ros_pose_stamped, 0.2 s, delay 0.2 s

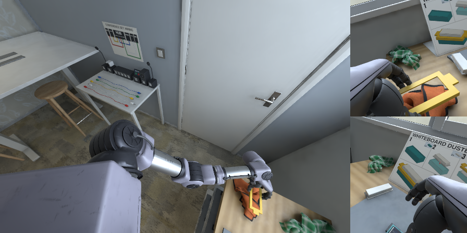R 404 -262 131, 21 32 -93, 93 -35 9, 68, tips 15 6 124, 24 88 126, 5 88 125, -11 40 66, -27 38 60. L 615 75 109, -18 -30 -94, -85 53 0, 52, tips 15 -14 124, 24 -81 125, 5 -81 125, -12 -43 56, -28 -40 50. Base. Camera 170 74 870, 8 61 -79, 99 -13 0
right_pose: {position: {x: 0.4045, y: -0.2622, z: 0.1311}, orientation: {x: -0.803, y: -0.564, z: -0.179, w: 0.073}}
right_gripper: {position: 0.0678}
right_thumb: {thumb_x: 0.0152, thumb_y: 0.0055, thumb_z: 0.1245}
right_index: {index_x: 0.0243, index_y: 0.0882, index_z: 0.1255}
right_middle: {middle_x: 0.0050, middle_y: 0.0885, middle_z: 0.1250}
right_ring: {ring_x: -0.0113, ring_y: 0.0399, ring_z: 0.0660}
right_little: {little_x: -0.0270, little_y: 0.0376, little_z: 0.0600}
left_pose: {position: {x: 0.6146, y: 0.0750, z: 0.1093}, orientation: {x: 0.477, y: -0.860, z: 0.088, w: 0.156}}
left_gripper: {position: 0.0522}
left_thumb: {thumb_x: 0.0148, thumb_y: -0.0135, thumb_z: 0.1242}
left_index: {index_x: 0.0236, index_y: -0.0807, index_z: 0.1254}
left_middle: {middle_x: 0.0050, middle_y: -0.0807, middle_z: 0.1253}
left_ring: {ring_x: -0.0118, ring_y: -0.0429, ring_z: 0.0560}
left_little: {little_x: -0.0278, little_y: -0.0402, little_z: 0.0503}
base: {forward: 0.0000, left: 0.0000, turn_left: 0.000}

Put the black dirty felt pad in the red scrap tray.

right_pose: {position: {x: 0.3790, y: -0.3061, z: 0.1211}, orientation: {x: -0.873, y: -0.452, z: -0.172, w: 0.060}}
right_gripper: {position: 0.0679}
right_thumb: {thumb_x: 0.0153, thumb_y: 0.0051, thumb_z: 0.1244}
right_index: {index_x: 0.0244, index_y: 0.0884, index_z: 0.1256}
right_middle: {middle_x: 0.0050, middle_y: 0.0883, middle_z: 0.1249}
right_ring: {ring_x: -0.0113, ring_y: 0.0400, ring_z: 0.0659}
right_little: {little_x: -0.0269, little_y: 0.0372, little_z: 0.0595}
left_pose: {position: {x: 0.6144, y: 0.0749, z: 0.1091}, orientation: {x: 0.478, y: -0.860, z: 0.088, w: 0.156}}
left_gripper: {position: 0.0376}
left_thumb: {thumb_x: 0.0196, thumb_y: -0.0596, thumb_z: 0.1083}
left_index: {index_x: 0.0216, index_y: -0.0553, index_z: 0.1193}
left_middle: {middle_x: 0.0050, middle_y: -0.0560, middle_z: 0.1180}
left_ring: {ring_x: -0.0117, ring_y: -0.0430, ring_z: 0.0560}
left_little: {little_x: -0.0275, little_y: -0.0399, little_z: 0.0507}
base: {forward: -0.0001, left: -0.0001, turn_left: 0.000}
